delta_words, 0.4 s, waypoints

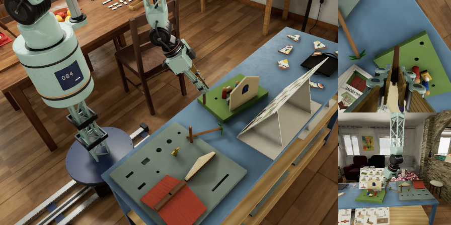R 56 895 1001, 47 88 -4, 9 0 100, 12. Camera 1064, -8 72 69, 99 11 0

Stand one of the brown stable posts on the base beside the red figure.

R right 62 down 16 away 65 cw 2 close 12
